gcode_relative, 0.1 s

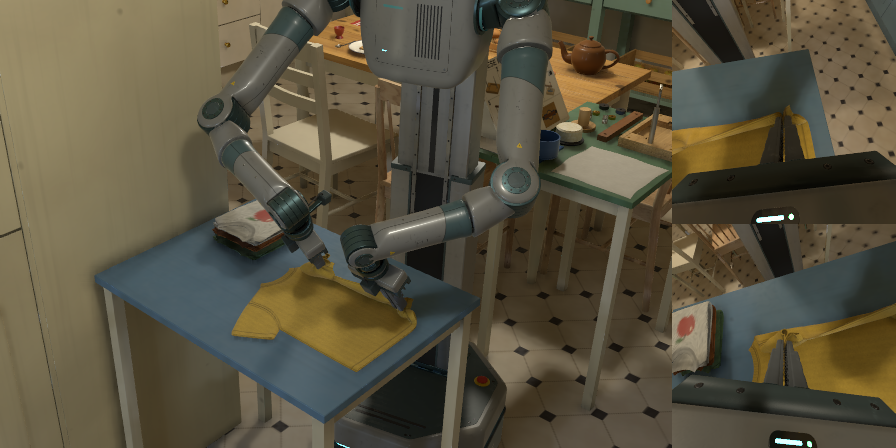R 426 -92 885, -56 -3 -83, 45 83 -33, 4. L 450 129 850, -54 14 -83, 25 97 0, 4. Base. Camera 1986 737 1977, -78 -39 -49, -45 89 1

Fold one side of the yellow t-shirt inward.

T1 G91 G1 X5.1 Y-1.4 Z-5.9 A0.3 B1.2 C0.0 S3.3
T2 G91 G1 X3.3 Y-0.5 Z-1.3 A0.5 B1.9 C0.0 S0.0
